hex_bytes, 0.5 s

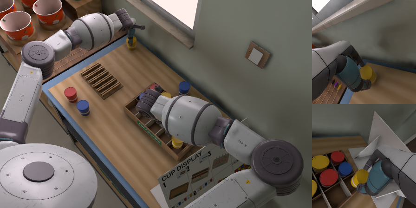R 119 1016 502, 0 100 0, 96 0 -27, 31, tips 22 22 153, 22 92 154, 9 55 82. L -111 1087 1142, 0 100 1, -4 1 -100, 31, tips 22 -22 153, 22 -92 155, 9 -56 80. Camera 1169, 2 84 54, 100 -2 0

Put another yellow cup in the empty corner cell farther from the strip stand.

8307FAABB800800800DD7800800800800800800800800800801800800800800800DCD800800800800800800800800800
